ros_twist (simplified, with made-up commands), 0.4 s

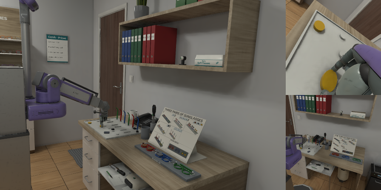R 557 257 24, 0 0 -100, 31 95 0, 20, tips 15 19 122, 15 76 123, 7 31 74, -8 28 67, -17 31 58. Base. Camera -260 -1534 618, 57 81 -15, 82 -57 4

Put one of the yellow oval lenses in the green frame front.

twist: {linear: {x: 0.006, y: -0.046, z: 0.058}, angular: {x: 0.00, y: 0.00, z: 0.02}}
gripper: {position: 0.005}
thumb: {thumb_x: 0.000, thumb_y: 0.000, thumb_z: 0.000}
index: {index_x: 0.000, index_y: 0.000, index_z: 0.000}
middle: {middle_x: 0.000, middle_y: 0.001, middle_z: -0.004}
ring: {ring_x: 0.000, ring_y: -0.001, ring_z: -0.003}
little: {little_x: 0.000, little_y: 0.000, little_z: 0.000}
cmd_vel: {linear: {x: 0.000, y: 0.000}, angular: {z: 0.000}}
